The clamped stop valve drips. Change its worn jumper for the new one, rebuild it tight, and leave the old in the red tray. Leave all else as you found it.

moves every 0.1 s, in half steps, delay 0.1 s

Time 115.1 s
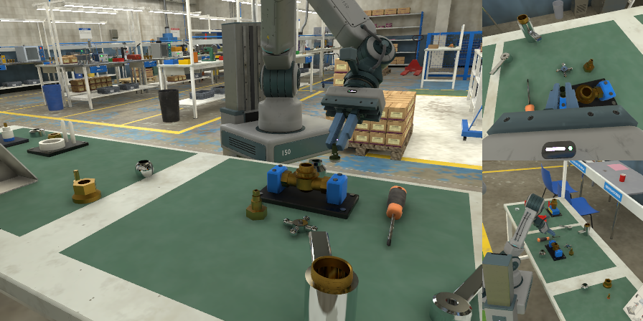C519 R544551410455567442421499561010e523451488

R598510436501474498500e518538446
R598510436501474498500e521540448
R596510435501476498500e526542451
R596510435501476498500e528544452
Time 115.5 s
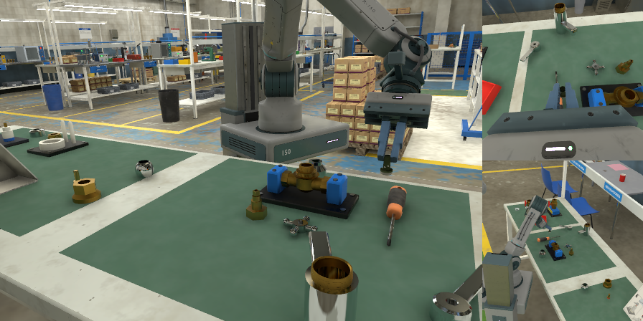C519 R567554395468570436410499544010e529461474

R596508435500476498500e530546454
R596508437498476499500e533548455
R596508437498476499500e536550459
R596508435498474499500e539552462
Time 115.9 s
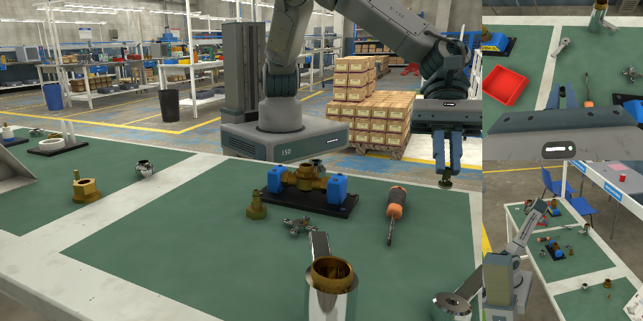C519 R587556382479570432404500529010e536472465

R596508435496474499500e543556465
R596508435494476499500e546560467
R596508437494476499500
R596508437494476499500
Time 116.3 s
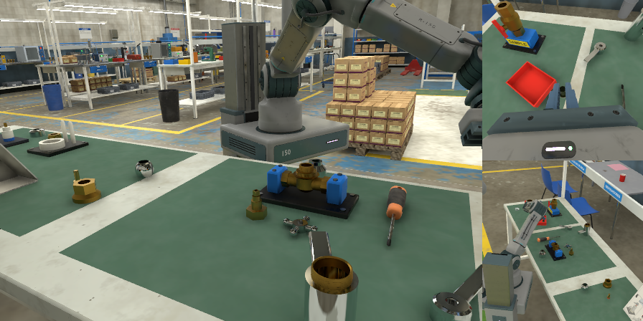C519 R604557370490568428401500514010e543481459

R594508437494476499500
R589508440492478500500
R569514453492482502500e546564485
R546518469494488501500
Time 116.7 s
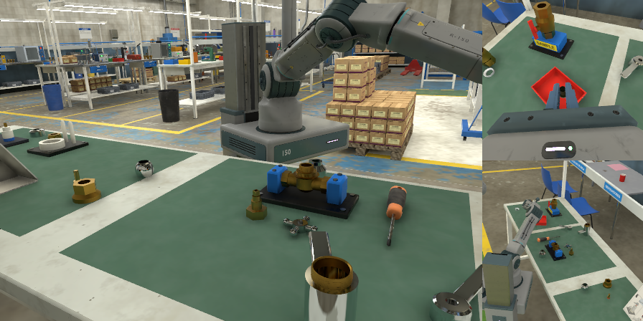C519 R624560357502565424400500497010e557498454

R521514483
hold
hold
hold
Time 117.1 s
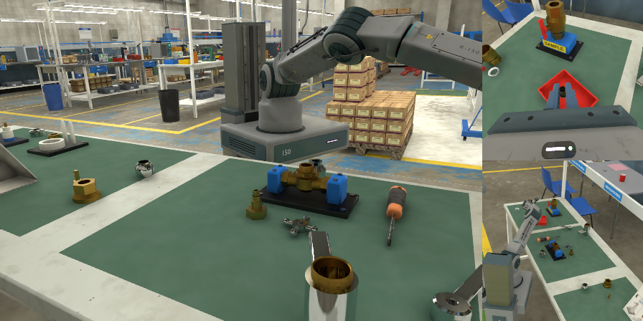C519 R627562355504564423400500495010e559501454

R500500500
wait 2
R500524502
R500546502
R500556500
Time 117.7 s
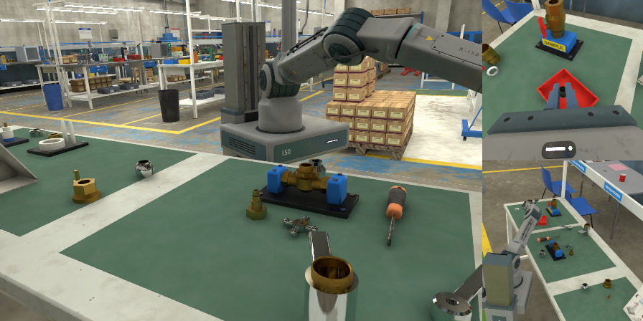C519 R627567355504564423400500495010e560503453

R500546500
R500534500
R500524500
R500512500
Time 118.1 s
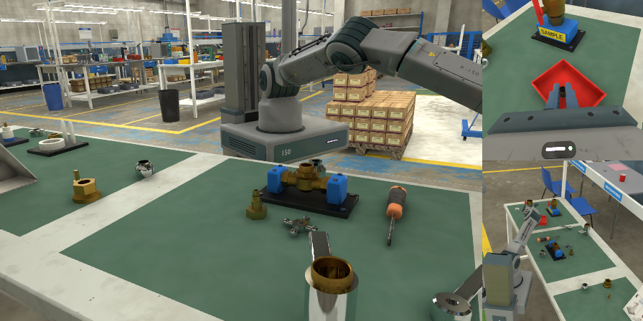C519 R627574355504564423400500495010e561507452

hold
R500504500
hold
R500504500502500500523
hold
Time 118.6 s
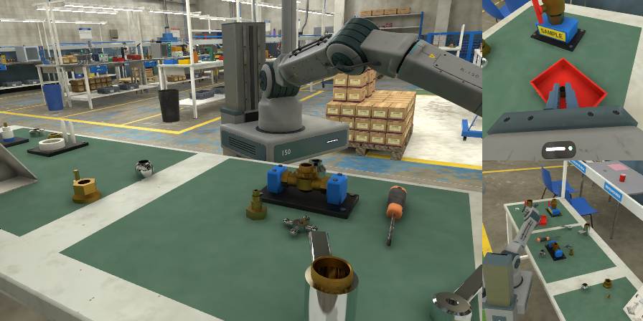C519 R627574355504564423400500495011e562507452

hold
hold
R497494503
R488474517e478470501
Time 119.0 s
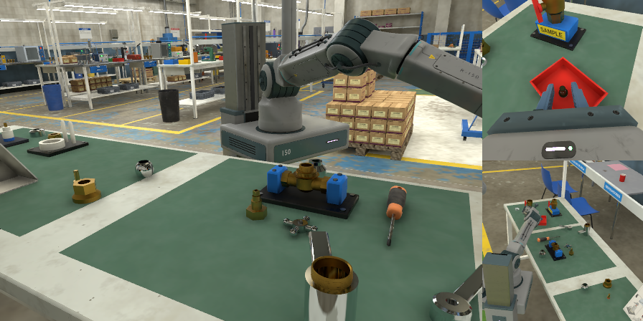C519 R627575355504565424400500495033e561507452

R473454533501504498500e460444505
R440454543505510497500
R412472547509514496500
R396488547512518497500
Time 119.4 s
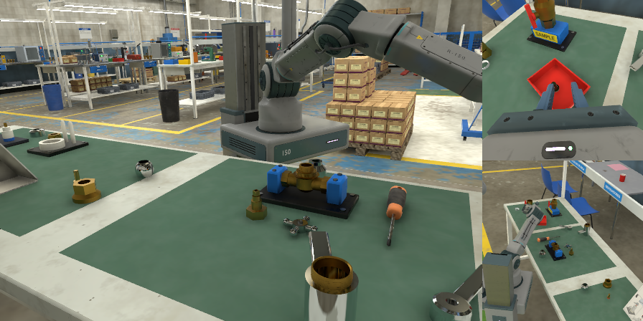C519 R616567363501567426400502500033e551493454

R392490548512520497500e428438517
R392492548512520497500e428444519
R390492546510520498500e432446524
R390494546510522498500e437448529
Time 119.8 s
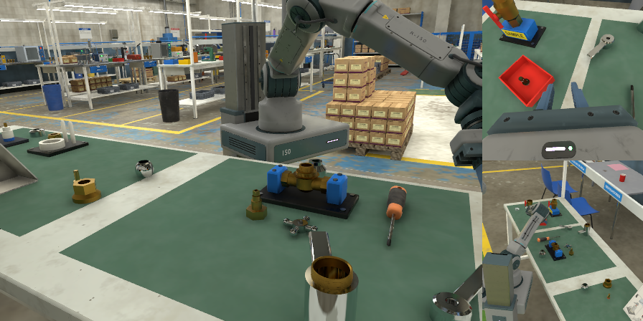C519 R597565371494571430401504512033e539484457

R392494548510522498500e440452532
R390494546510522498500e442454534
R390496546510522498500e445456537
R390498546508522498500e449458538
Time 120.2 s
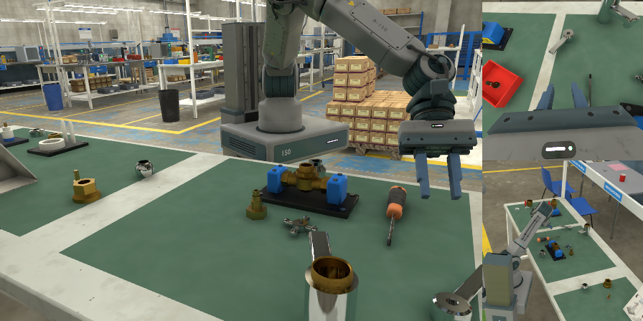C519 R571564382484576437404504529033e524471465

R392500548508522498500e452462540
R392498548506522501500e456464541
R392500548506522501500
R391500546506520501500
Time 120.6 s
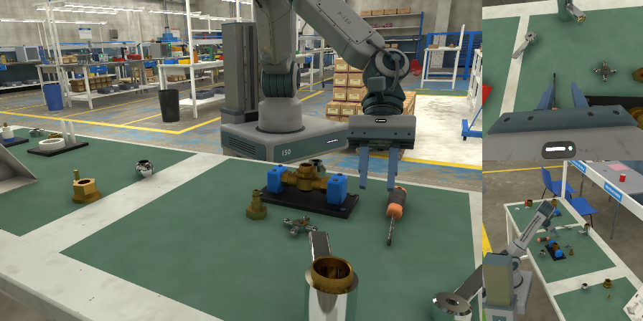C519 R549564392476579443410503544033e515463474

R391500546506522501500
R391498546504522501500e467472543
R392498548504522501500e467474543
R392500548504522501500e471476544
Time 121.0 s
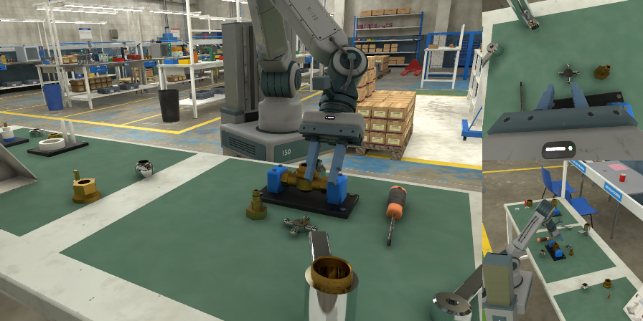C519 R529564400468580449417502555033e510458481

R392500548503522503500e477478542
R394498547503522503500e478480540
R391498546503522503500e480482537
R391498546501522504500e481486535
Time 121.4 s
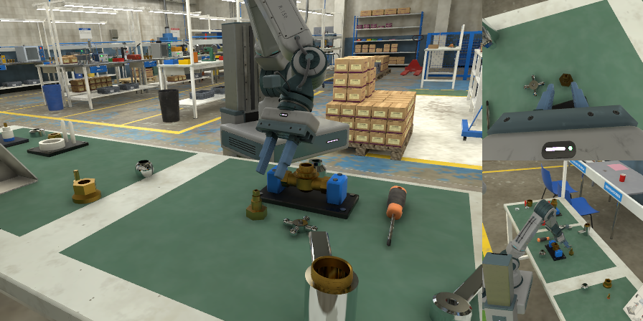C519 R504563411459581458428499569033e503453491

R392498548501522504500e481488535
R394498547501522504500
R392498548501522504500
R391498546499522504500
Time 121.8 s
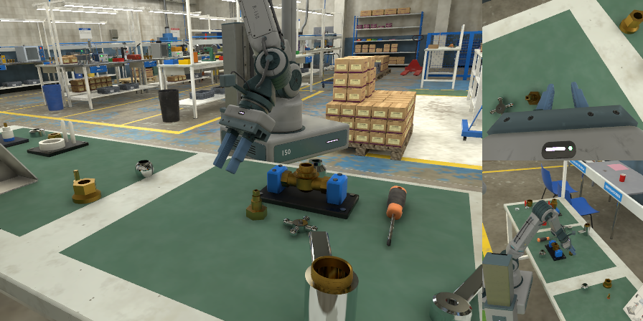C519 R485563419452580464438497578033e500451497

R391498546499522506500
R392498548499520506500e476500522
R394500547497520507500e472502521
R392500548497522507500e472504519
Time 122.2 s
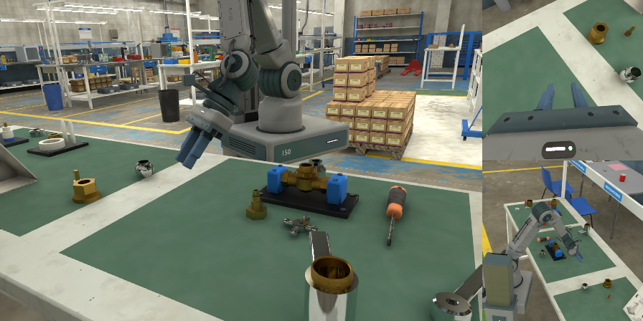C519 R459563430443577472452496588033e495450503

R394502547497522507500e472506513
R393502545497520507500e470508511
R392502548496520509500e468510512
R392504548496520509500e465514510
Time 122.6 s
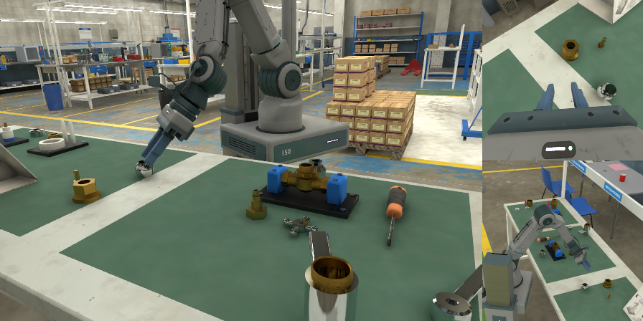C519 R437563440435574480466496594033e488452506

R394506547496520509500e463518509
R393504545494520510500e461520507
R394506547494520510500e459522508
R395506545494518510500e459524508
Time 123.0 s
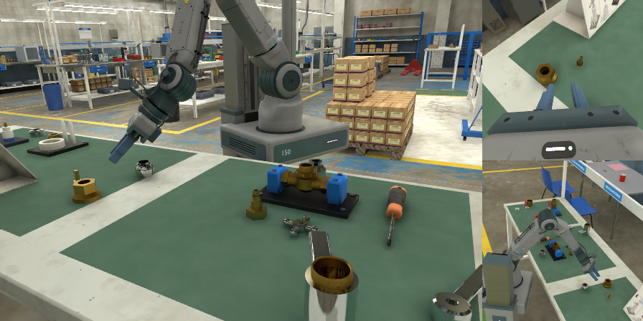C519 R415564450428569487480498598033e480456507

R401508541496516509500e458526506
R418514529496512507500
R442520515497506505500
R468516505
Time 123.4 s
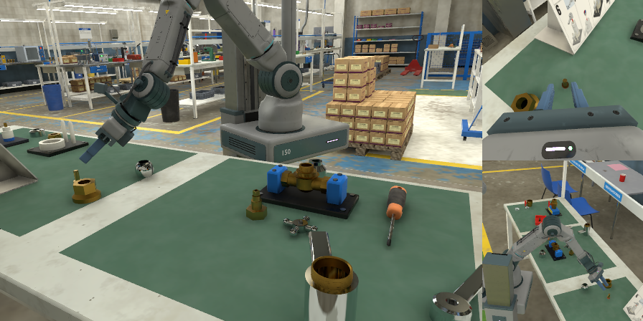C519 R399567456425565491488500599033e474460508

hold
R500498500
hold
hold
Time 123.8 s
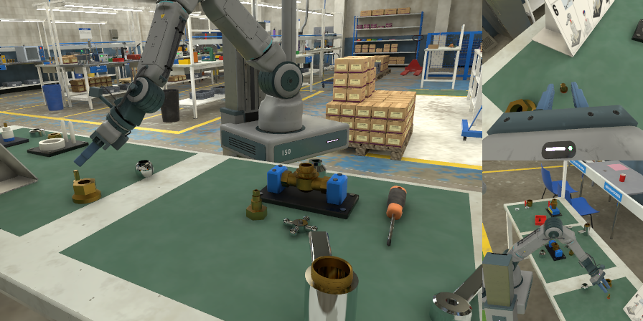C519 R396568456424565491489500599033e471462507

R494512499500502500496
R485524499
R481532498
R484528500
R485520499
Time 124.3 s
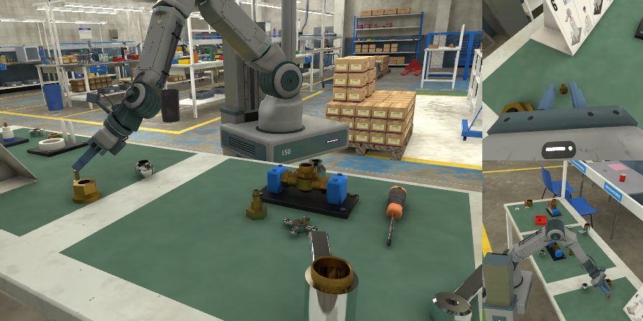C519 R393573456424565492489500599029e468466506

R487514499
R494510499
hold
hold
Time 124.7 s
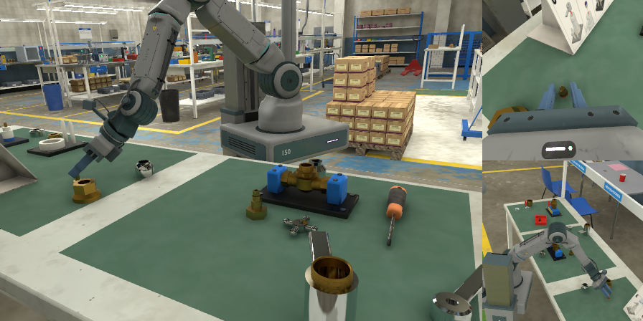C519 R391576456424565492489500599029e466468505

R500498500
hold
hold
R500500500500500502470
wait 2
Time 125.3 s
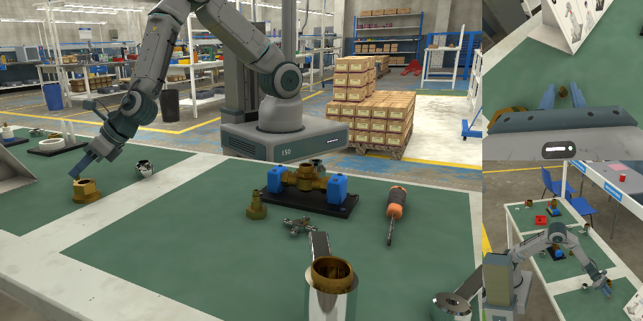C519 R391575456424564492489500599029e466468505

hold
R506484499
R514458497500498498500
R539446493500494498500e539458518
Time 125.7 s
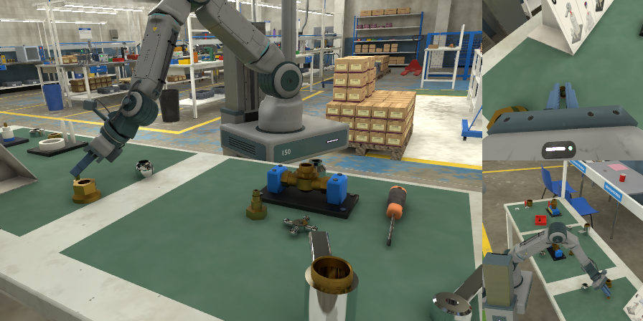C519 R392573456424564492489500599010e468465506

R575458487501490498500e545456516
R603476482501486498500
R614484478501484496500
R614486480501486496500
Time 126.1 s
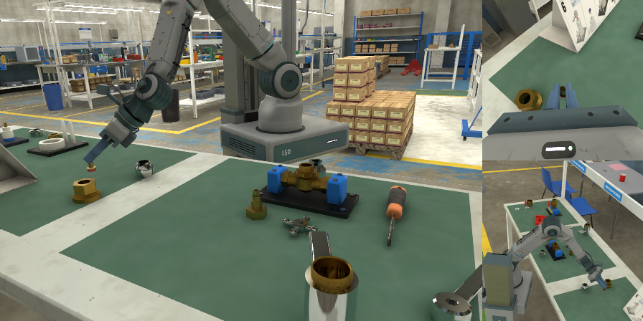C519 R408566453426565486481500598010e478457508

R612486480501486496500
R614488480501484498500
R614486480501484498500e546474504
R614486480501486498500
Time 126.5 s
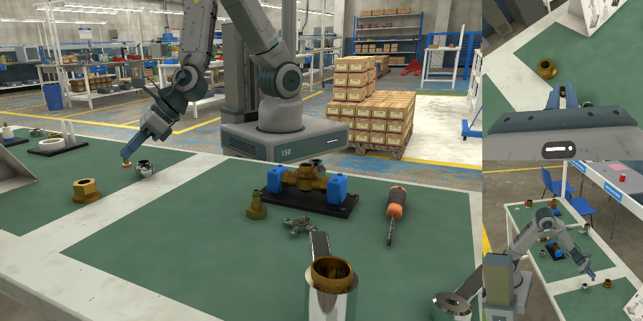C519 R432563449429567478471500596010e489450509

R612486480500486498500
R614486480500484498500
R614486480500484498500
R612486480500484500500
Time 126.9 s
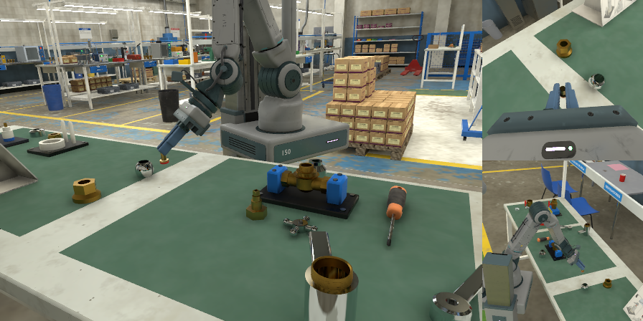C519 R452560445432568472462500592010e497447509

R612486480500484500500
R614486480500484500500e539490499
R614486478500486500500
R612486478500486500500
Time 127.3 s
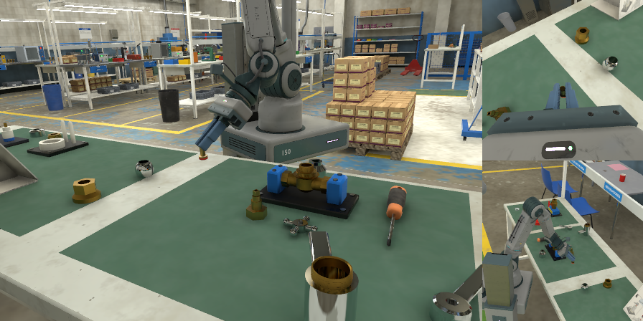C519 R479557440436568463450500587010e509443508

R614486478500484500500
R614484480498484500500
R612486480498484500500
R612486480499484502500e522506479
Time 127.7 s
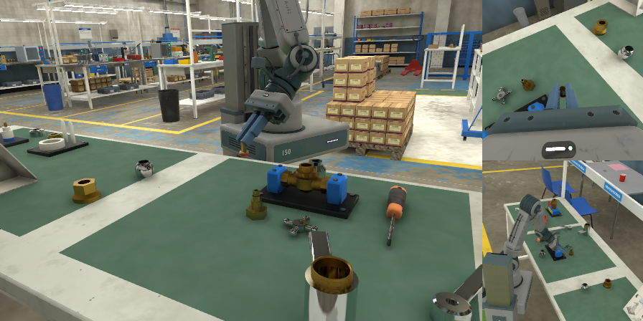C519 R503554436440567456441501581010e516443507

R614486480499484502500e518510471
R612486478499486502500
R612484478499486502500
R594492478499486502500
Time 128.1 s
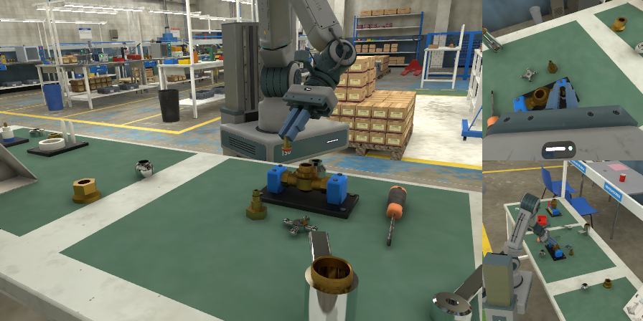C519 R523551433443566450434500575010e519444502

R561508478499490502500
R528516481498494500500
R509510488
hold
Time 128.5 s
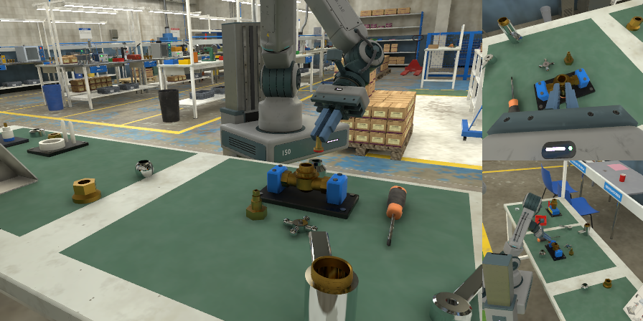C519 R538552428446564445428500570010e522448493

hold
R500500500
hold
hold
R479500480
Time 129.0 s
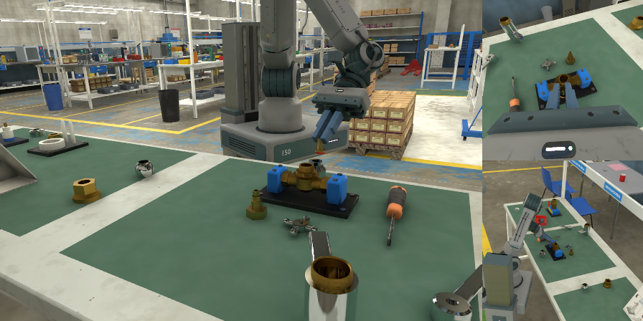C519 R538552428447564445428500570010e522448493

R458502460e473508492
R453506457
R466508469
R484510485
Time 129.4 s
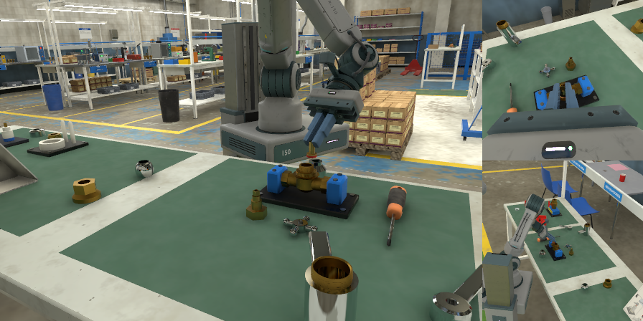C519 R530553421447564445428500570010e518450491

R492512494
R498514499
R500512500
R500514502
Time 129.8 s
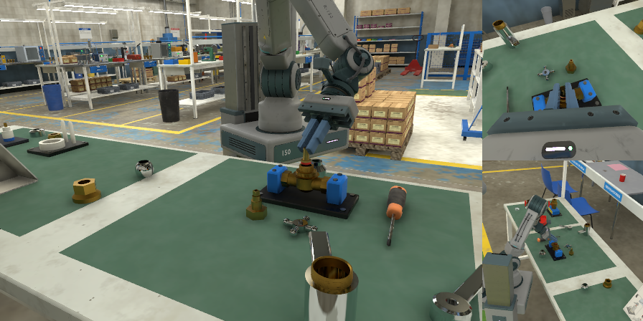C519 R529555420447564445428500570010e517451489

R500516502
R500520500
R500520500
R500514500
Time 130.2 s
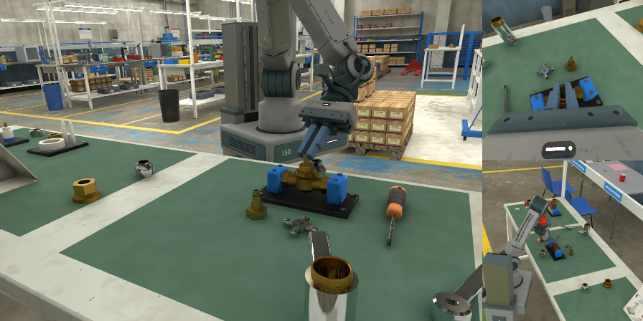C519 R529559420447564445428500570010e517453485

hold
hold
R500502500502500500540
R500502500502500500540
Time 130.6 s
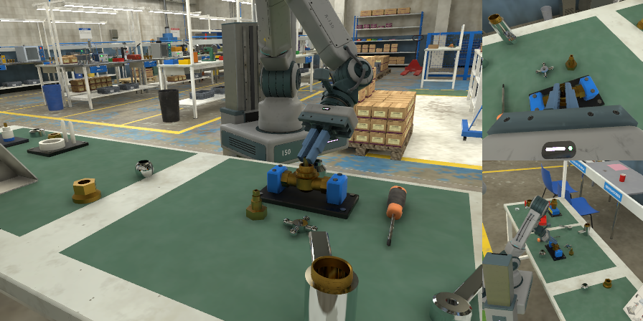C519 R529560420447564445428500570010e517454485

R500500500500500500534
hold
hold
hold
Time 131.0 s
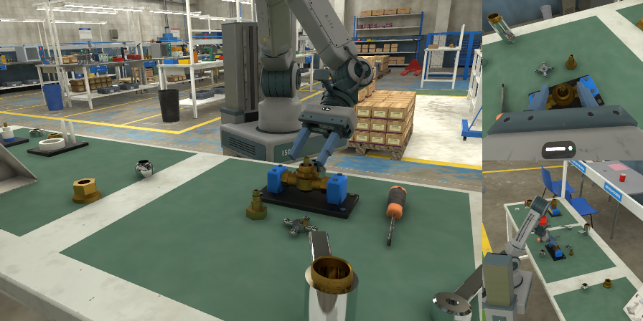C519 R529560420447564445428500570056e517454485

R498490500506498499500
R496474501516494496500
R487474497524490490500
R472492486529488485500e461488534
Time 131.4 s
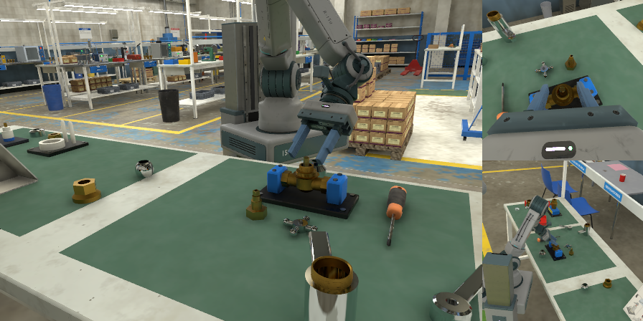C519 R529557420449569448426496568056e516450491

R460512476532488480500e443504513
R456518471534488478500
R459518473533488476500
R459518473531488476500
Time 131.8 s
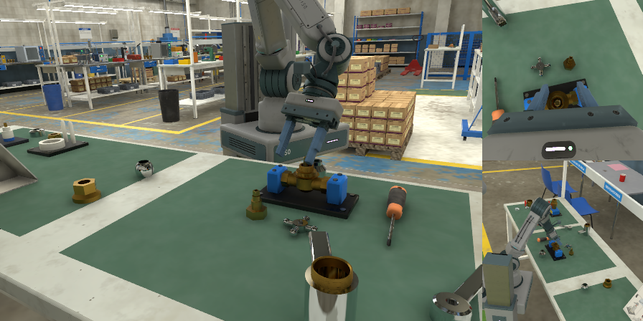C519 R521559415464586463420492560056e503452492

R457518473531486476500
R455518473531486476500
R457518475530486477500
R457518475529486475500e419574471
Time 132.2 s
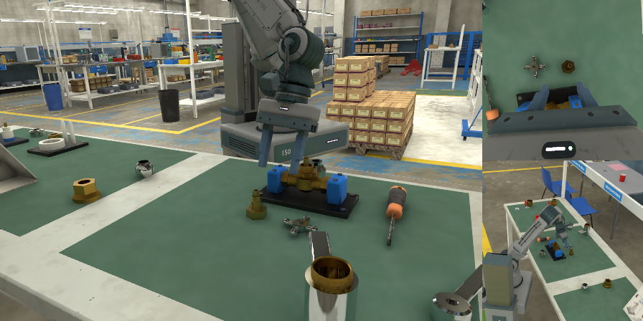C519 R512563410482597482414494551056e487463487

R462518476528486477500
R464518479522488481500
R478514487513490487500
R491506496506496492500
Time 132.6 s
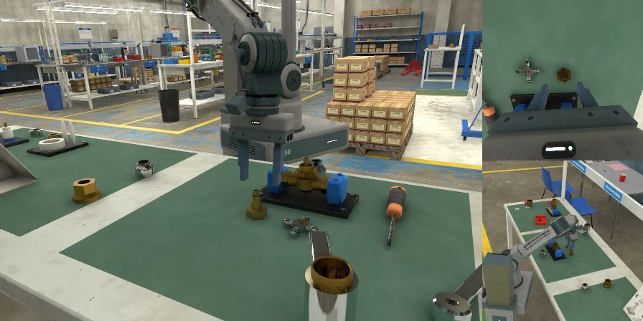C519 R505566405497600497410498543056e478474483

hold
hold
hold
hold
R500524498500498502500
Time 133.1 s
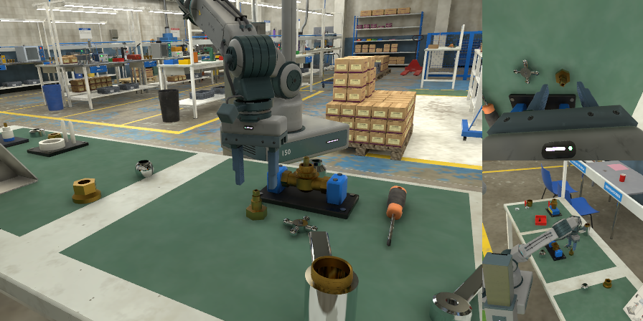C519 R504567405500600500409500541056e476477482

R500546498
R500558498
R500554500
R500544502
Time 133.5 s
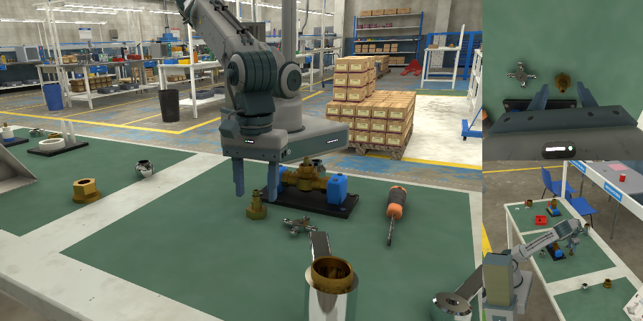C519 R504574405500600501409499540056e476480479

R500534500
R500518500
hold
hold
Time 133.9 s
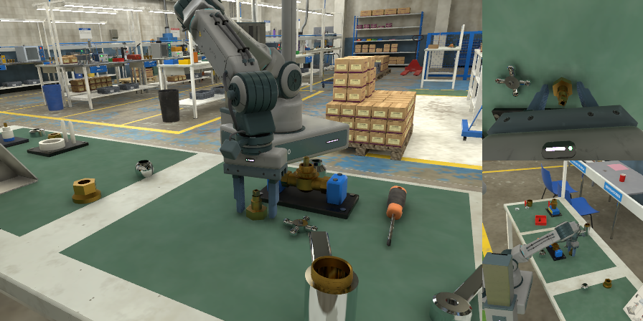C519 R504582405500600501409499540056e475483477

hold
R500500500
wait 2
R500500500500500500460
R500500500500500500460
R500500500500500500460
R500500500500500500490
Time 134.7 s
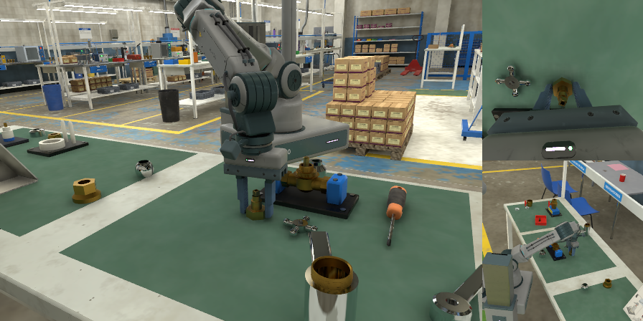C519 R504582405500600500409499540035e475483477

R502482501500494500490
R502450501498486500490e494484518
R514420509498478500500e498468527
R531406519500474500500e510456533
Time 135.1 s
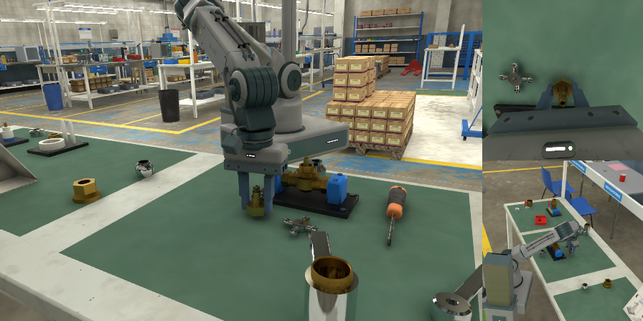C519 R504575405499600500406499534036e474479480

R552408529500470500500
R566418538500466500500
R576434546502462500500
R583450549502458500500
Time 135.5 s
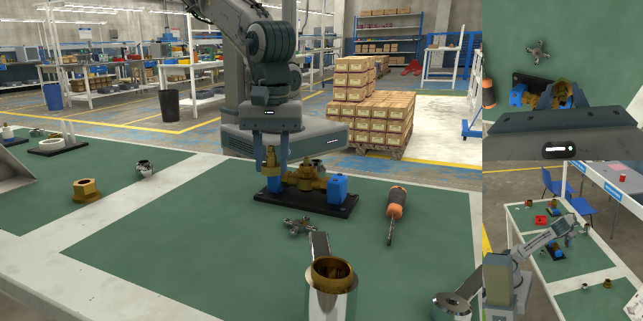C519 R515558412499600499401499512036e479469486

R576474546502460500500
R560502535500468498500
R536516522500480498500
R516512509
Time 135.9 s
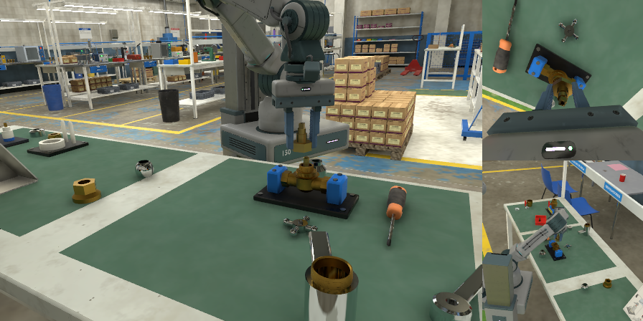C519 R528554419499600500401499489036e482466488

R504502501500498500500
hold
hold
hold
R498512500e492510494
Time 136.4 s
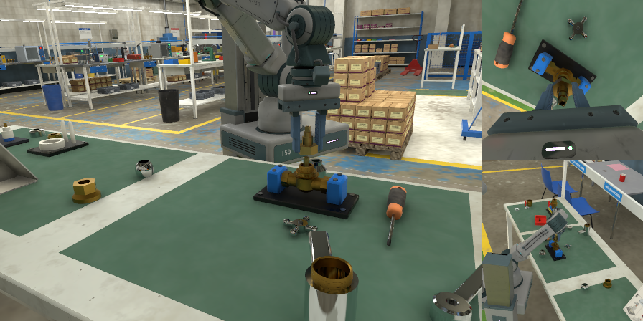C519 R530555421500600500401500485036e482467487

R498524500
R498528500
R500524500
R500518502
